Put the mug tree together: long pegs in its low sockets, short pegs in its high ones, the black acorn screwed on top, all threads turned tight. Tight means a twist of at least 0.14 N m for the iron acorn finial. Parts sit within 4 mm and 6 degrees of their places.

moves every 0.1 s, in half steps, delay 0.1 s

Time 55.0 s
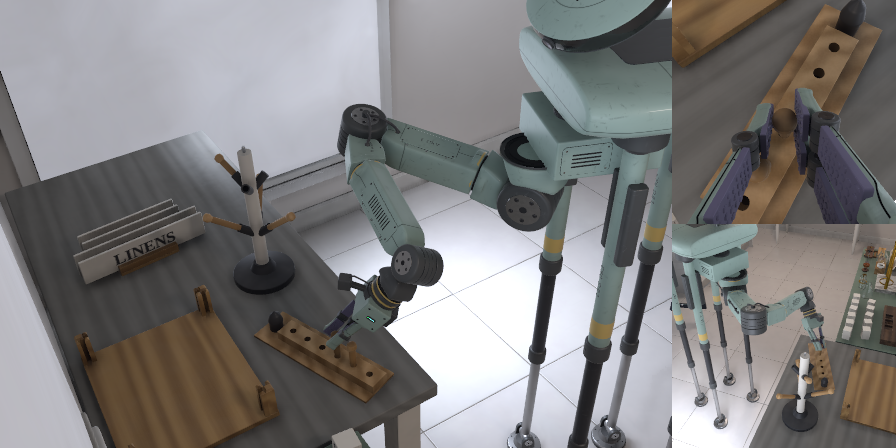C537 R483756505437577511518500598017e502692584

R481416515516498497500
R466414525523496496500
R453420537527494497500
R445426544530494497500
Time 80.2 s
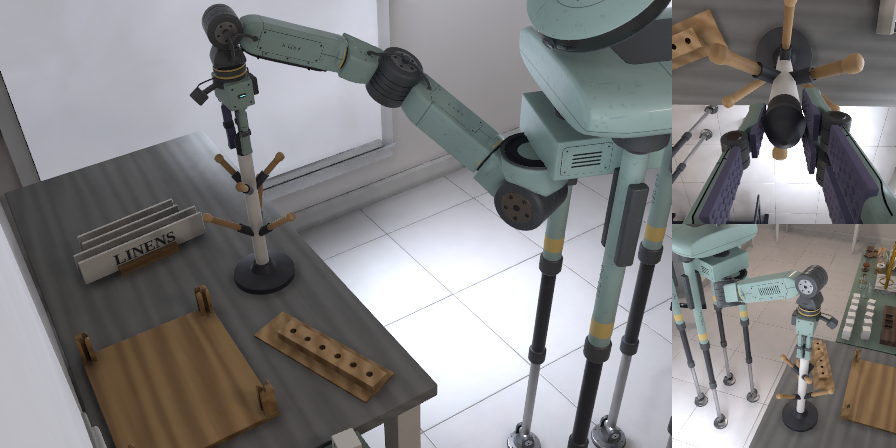C537 R440689579500600500450500587029e520667596

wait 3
R500500500500544500500
R500500500500588500500
R500500500500606500500
R501500499500604500500
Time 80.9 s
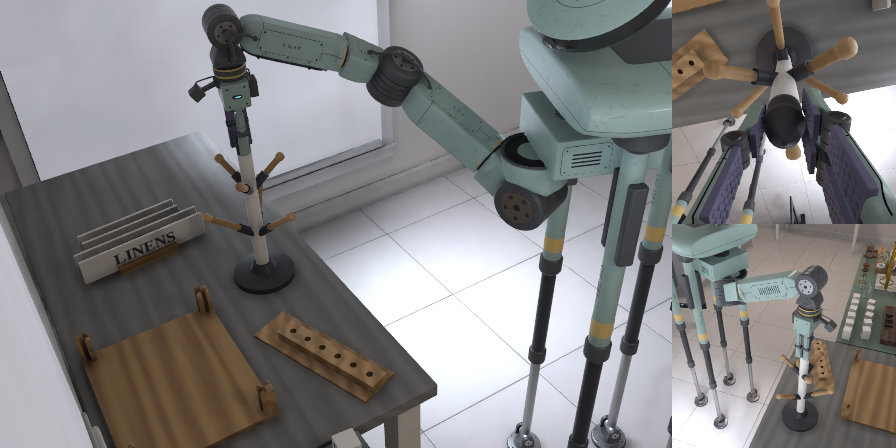C537 R440689579500600500481500598029e520667595

R501500499500604500500
R501500499500604500500
R501500499500604500500
R501500499500606500500e501496499
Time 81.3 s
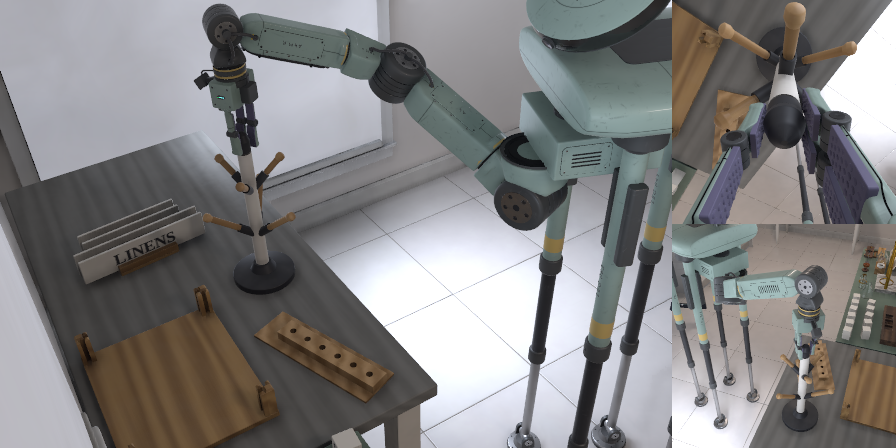C537 R440689579500600500554500584029e522664595

R501500499500606500500
R501500499500606500500e499502501
R501500499500606500500
R501500499500608500500e499502501
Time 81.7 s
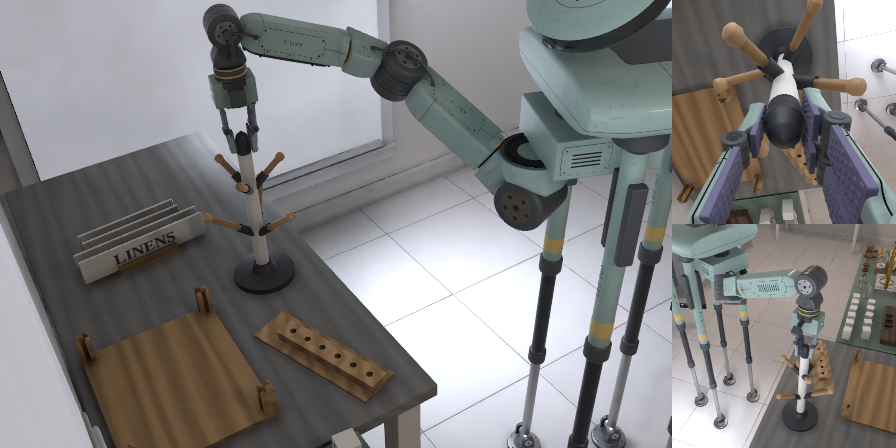C537 R440689579500600500598500521029e522664595

R501500499500606500500
R500500497500604500500e497502500
R500500497500604500500
R500500497500596500500e499502501
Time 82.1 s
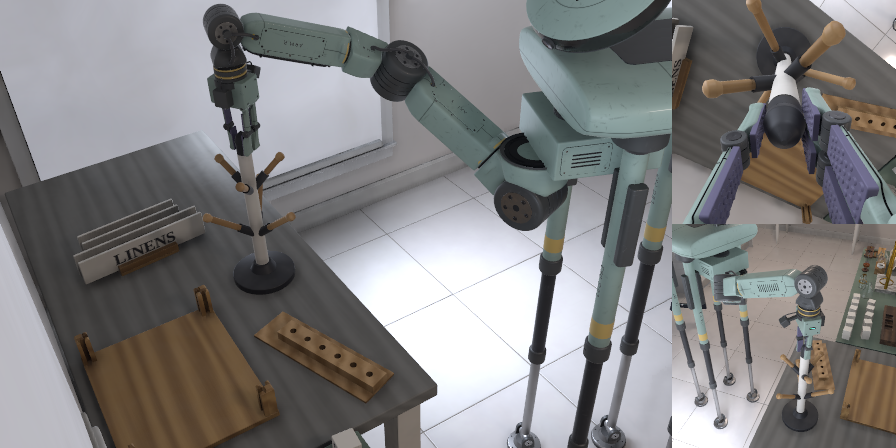C537 R440689579500600500583500445029e522664595

R500500497500562500500
hold
hold
hold
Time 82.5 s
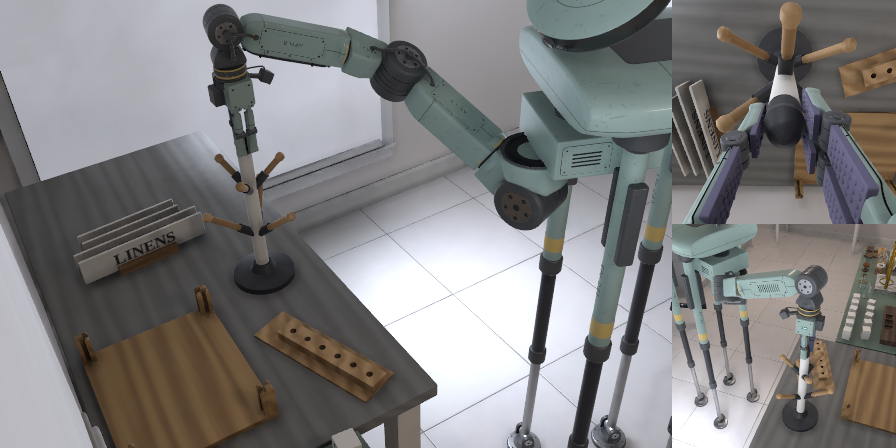C537 R441689579500600501549500413029e522664595

R500500497500500500510
hold
hold
hold
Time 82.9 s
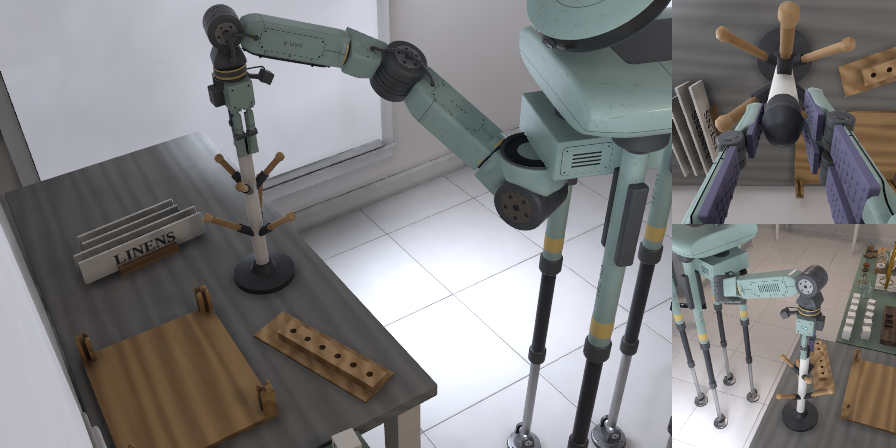C537 R441689579500600501549501413036e522664595

R500500503500474500500
R500500500499430499500
R500500500499400499500
R500500500500390500500
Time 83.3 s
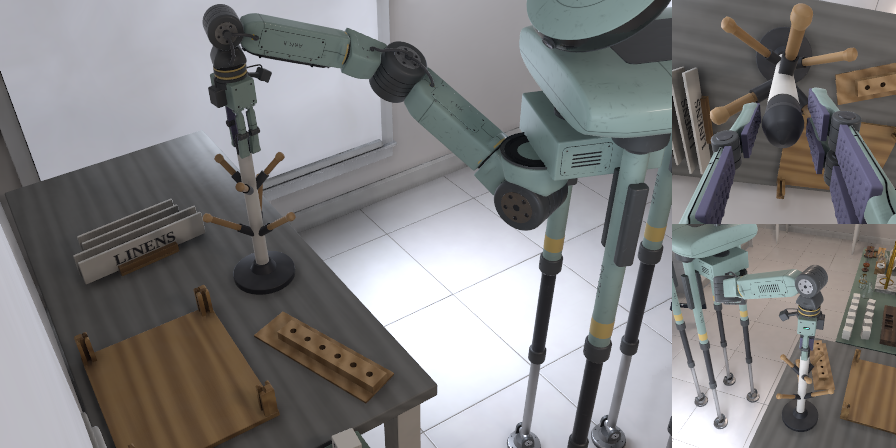C537 R441689579500600500568500427039e521665595

R500500500500386500500
R500500500500388500500
R500500500500386500500
R500502500500386500500
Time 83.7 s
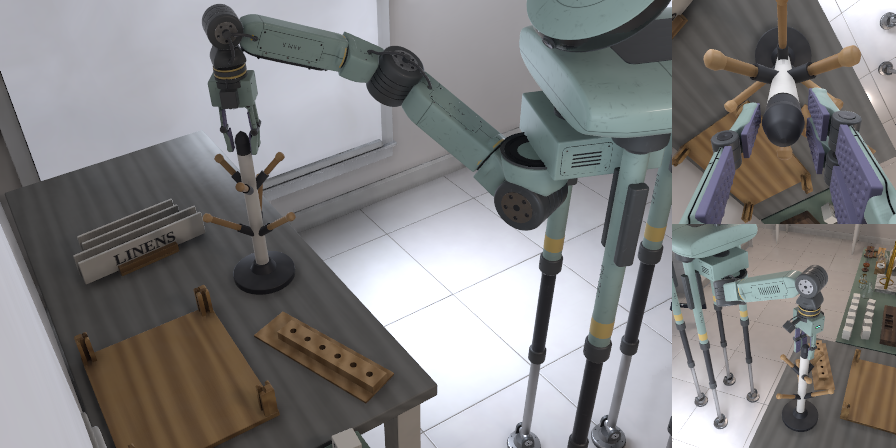C537 R441689579500600500600500500039e520667596

R500502500500386500500
R500500500500386500500
R500498500500388500500e500500500
R500500500500386500500
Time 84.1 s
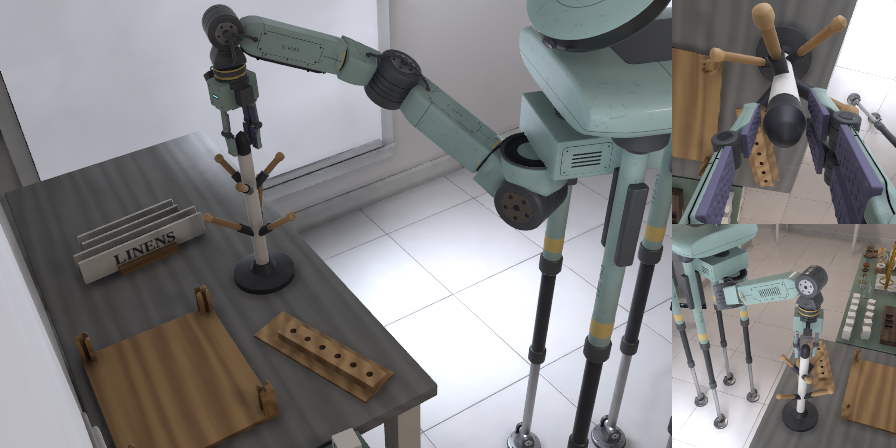C537 R441689579500600500567500574039e519669596

R500500500500386500500e503498500
R500500500500390500500
R500500500500388500500e501498499
R500500500500386500500
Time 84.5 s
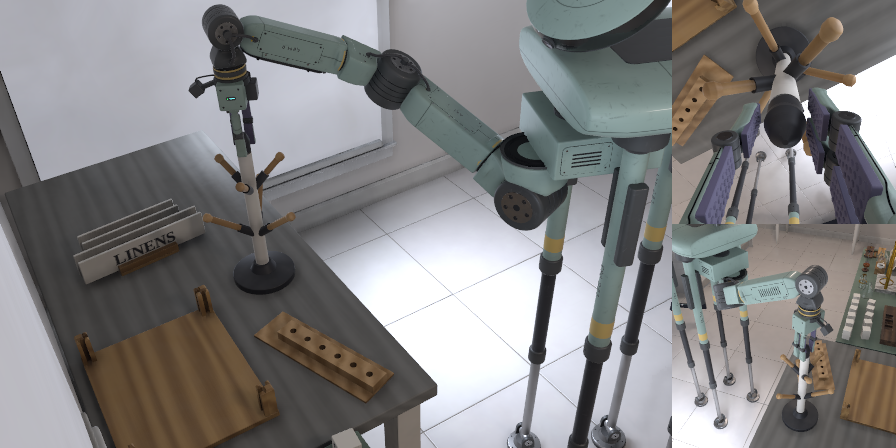C537 R441689579500600500490500600039e519669596

R500500500500388500500e500500500
R500500500500388500500
R500500500500386500500e500498500
R500500500500388500500
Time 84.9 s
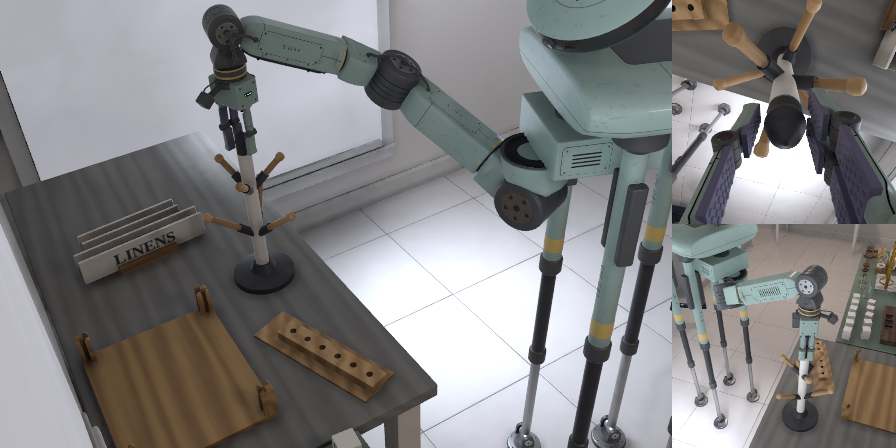C537 R441689579500600500419500559039e519669596

R500500500500390500500e500498500
R500500500500386500500
R500500500500386500500e500498500
R500500500500386500500
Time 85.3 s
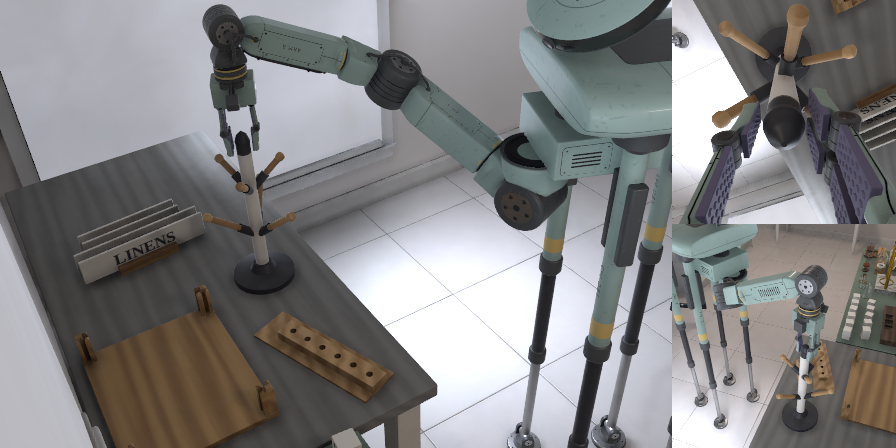C537 R441689579500600500402500481039e519669597

R500500500500388500500e500496497
R500500500501386499500
R500500500501412499500
R500500500500456500500
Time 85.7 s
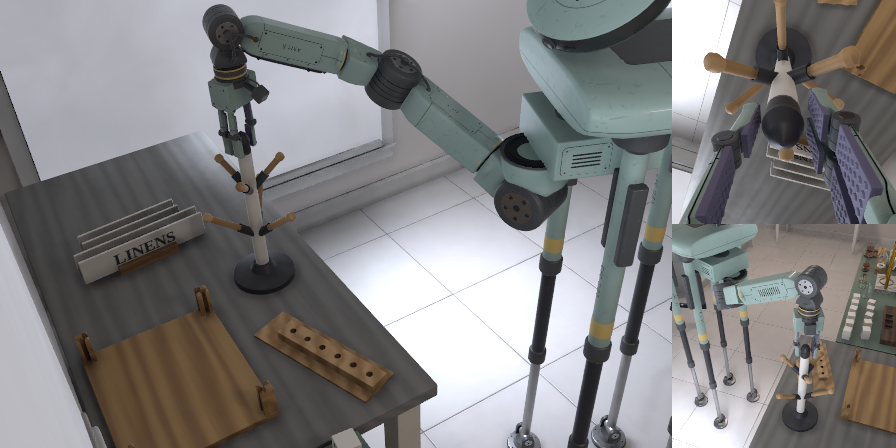C537 R441689579500600500449500414039e519669596

hold
hold
hold
R500500500500502500461
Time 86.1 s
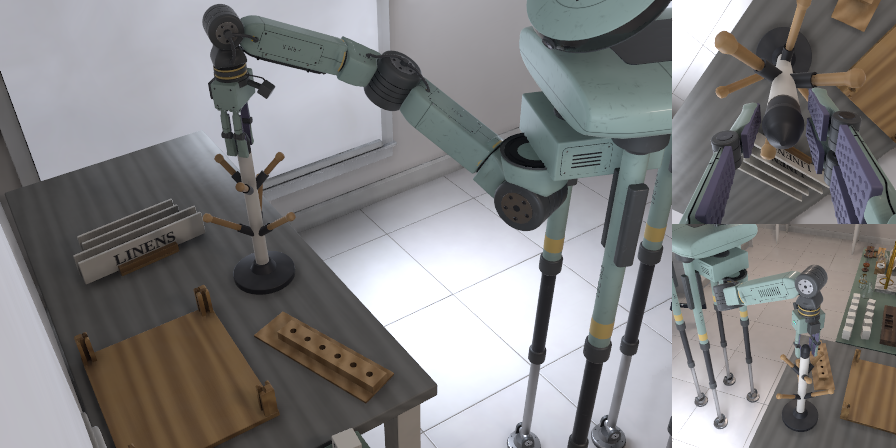C537 R441689579500600500466500406039e519669596

hold
R500500500500500500500
hold
hold
